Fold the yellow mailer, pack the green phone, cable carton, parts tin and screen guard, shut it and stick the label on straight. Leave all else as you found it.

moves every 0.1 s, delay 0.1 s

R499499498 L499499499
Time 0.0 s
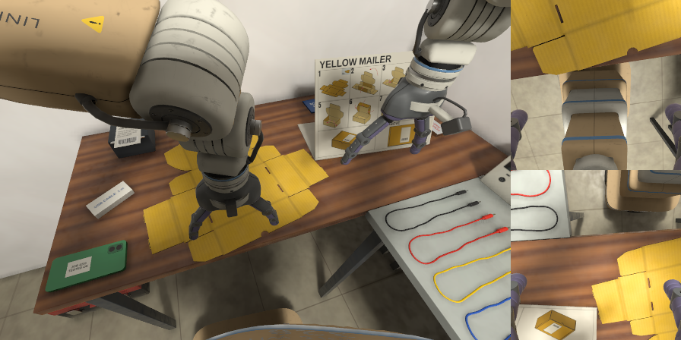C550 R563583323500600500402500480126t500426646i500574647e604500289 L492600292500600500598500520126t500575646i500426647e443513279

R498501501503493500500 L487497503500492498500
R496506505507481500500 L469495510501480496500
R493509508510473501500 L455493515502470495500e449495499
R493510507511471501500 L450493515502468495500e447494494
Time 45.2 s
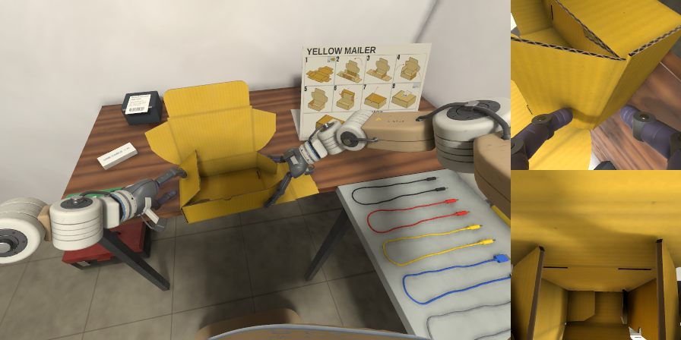C550 R506638346422561485519500402126t500415641i500578644e585562311 L451621331535557574446577466044t500531646i500470647e377566253

Ri500491504 L489499495
R500498498 L489499496
L494499498
Li500499500
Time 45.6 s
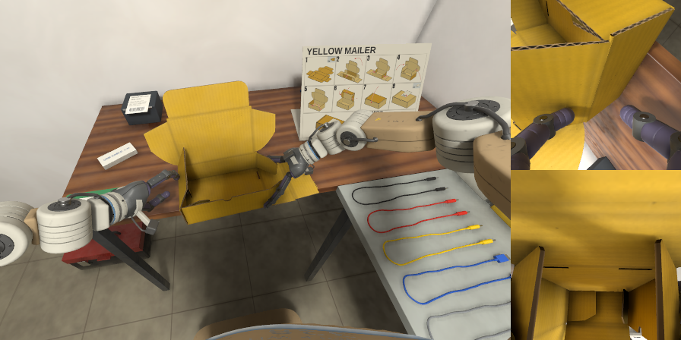C550 R506638346422561484520500402126t500416641i500579644e585562311 L447622330535557574446577466043t500531646i500472647e374565250

L500499499
Li500498500
hold
Ri500492503 Li500498500
Ri500493503 Li500497500
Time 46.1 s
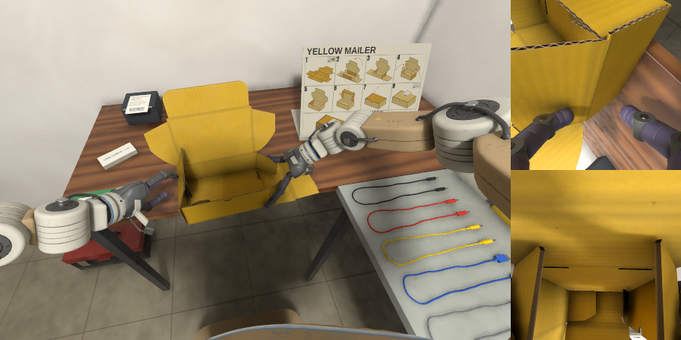C550 R506638346422561484520500402126t500416641i500579644e585562311 L446622329535557574446577466043t500531646i500471646e374565249

Rt500508504
Ri500494503
hold
Li500498501
Ri500493503 Li500498501
hold
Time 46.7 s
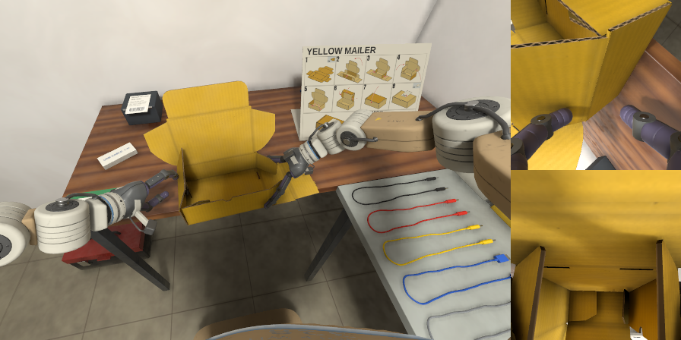C550 R506638346422561484520500402126t500417642i500581644e585562311 L446622329535557574446577466045t500531646i500470646e374565249

Rt500505502i500495502
Rt500501501i500499501
Rt500499499i500501499
Rt500497498i500503498
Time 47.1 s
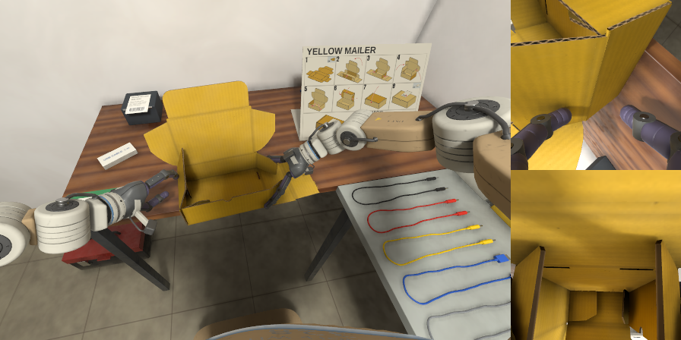C550 R506638346422561484520500402126t500415641i500582643e585562311 L447622329535557574446577466046t500531646i500469647e374565249

Rt500496496i500505496
Rt500498498
Rt500500499i500501498
Rt500502501i500498501
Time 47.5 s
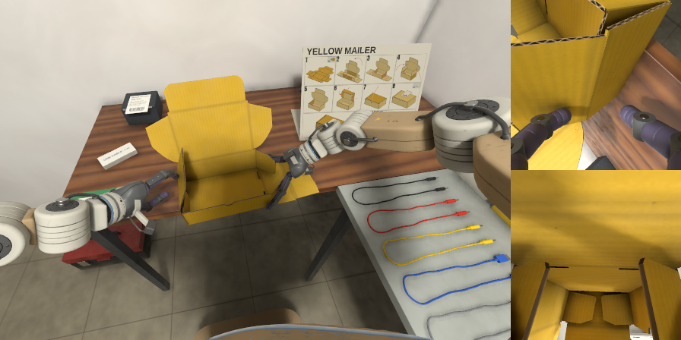C550 R506638345422561484520500402126t500411637i500588639e585562311 L446622330535557574446577466046t500531646i500469647e374565249

Rt500505502i500496502
Rt500508504i500491505
Rt500507504 Li500500499
hold
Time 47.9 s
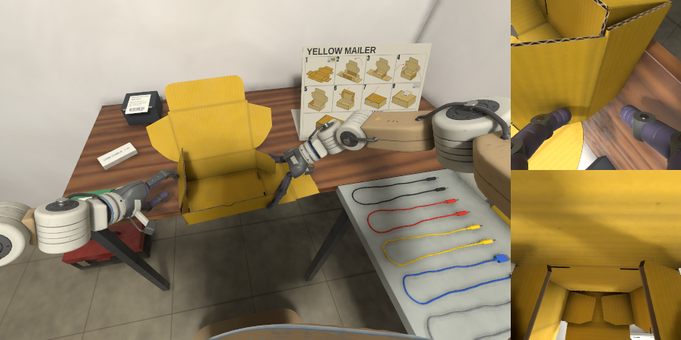C550 R506638346422561484520500402126t500413638i500586639e585562311 L447622329535557574446577466046t500531646i500469647e374565249

hold
hold
Li500500501
Rt500507504i500490505 L502500502500500499500
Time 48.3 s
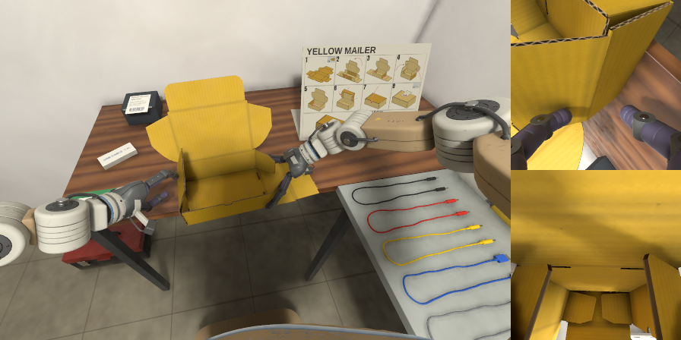C550 R506638346422561484520500402126t500413639i500585640e585562311 L446622330535557574446577466045t500531646i500469646e374565249

Rt500510505i500485506 L506505509498498495500
Rt500511505i500485506 L509510516497497493500
Ri500487505 L510511517498498493500
Rt500511505 L511509514498499494500i500499501
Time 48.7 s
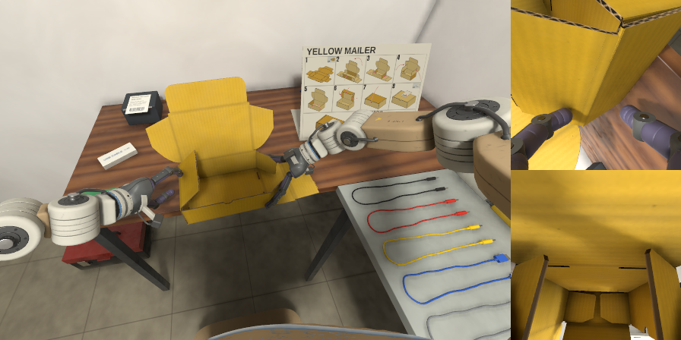C550 R506638346422561485519500402126t500414639i500581642e585562311 L449624334537557574453580462045t500531646i500470646e376567252

L511505508499499497500
L509501503
L505500500
R499497497 Li500502500
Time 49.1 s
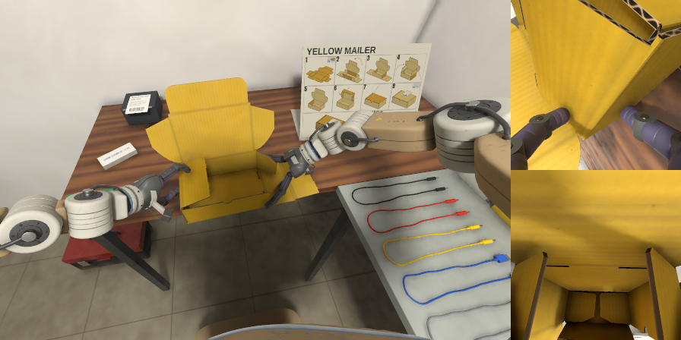C550 R506638346422561485519500402126t500415639i500581642e585562311 L452626337538556574457581461048t500532646i500467647e379570254

Lt500499500
Li500503499
L502499498501501502500
L501498498501501503500t500498500i500504499
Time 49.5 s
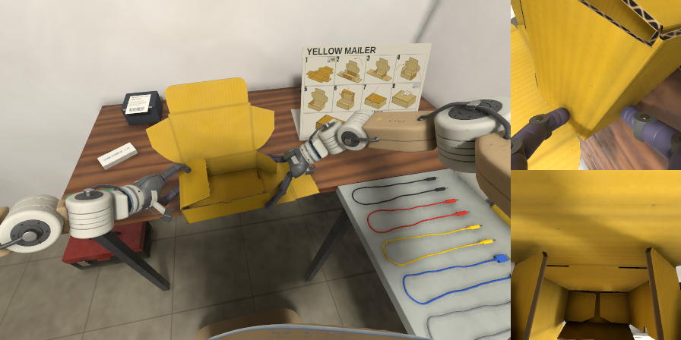C550 R507637346422561485519500402126t500415639i500581642e586561311 L452626338538556574456581461048t500532646i500467647e380570255

L500498498t500499500i500502500
R499498498 Lt500496499i500507499
Lt500493499i500510498
hold
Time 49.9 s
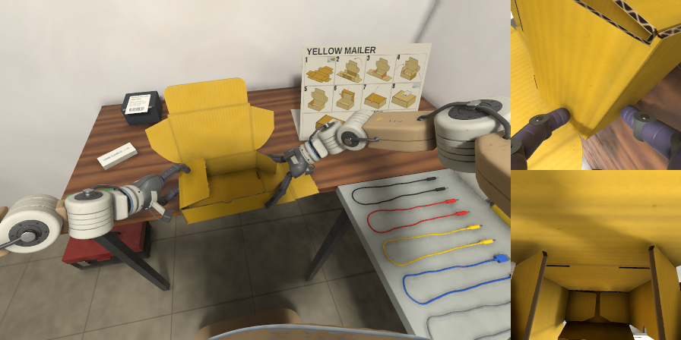C550 R506637346422561485519500402126t500415640i500580642e585561310 L452626337537556574454580462047t500531646i500468647e379569255

L502499498500500504500t500494499
L506497495501502518500e512489520
L510495493501504531500t500495499i500508499
L512494492501505537500t500497500i500504500
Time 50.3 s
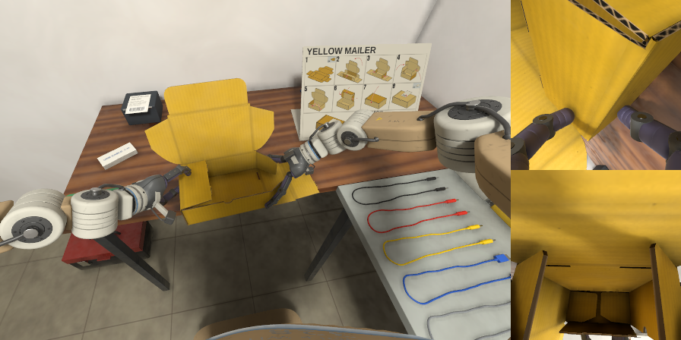C550 R507637346422561485520500402126t500416640i500580642e586561311 L453625336529561574441572464039t500528646i500473646e381568257

L510495494501504536500i500501500
L508498498500504531500t500499500i500499501
L505502502498503525500i500498500e549496530
L503507502496503522500
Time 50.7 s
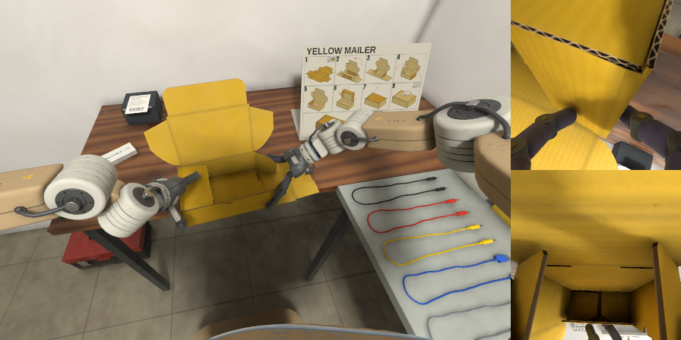C550 R506637345422561484520500402126t500417640i500581641e585561310 L455625334504568573413539469039t500529646i500474646e395563272

L502509502496503521500t500494498i500505499
L501512501497502518500t500493498i500507499
L499514500497502516500t500492498i500509498
L498516499497502514500t500492499i500508499
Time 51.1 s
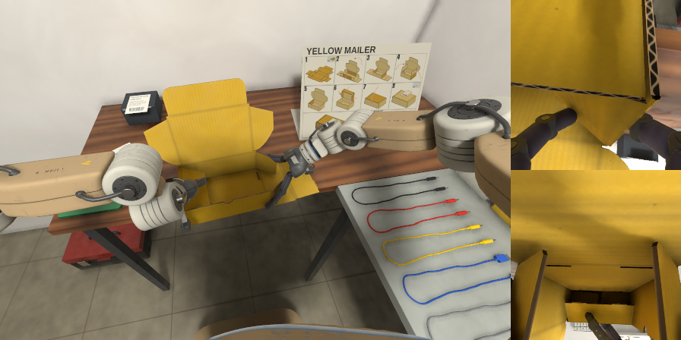C550 R506637346422561484520500402126t500417640i500581641e585561311 L456628336490571570406516471037t500528645i500474646e411563280

L497516498497503512500t500491498i500508498
L497514498498502509500t500491498i500508499
L497511498499501506500t500489497i500509498
L497507498t500490497i500509498
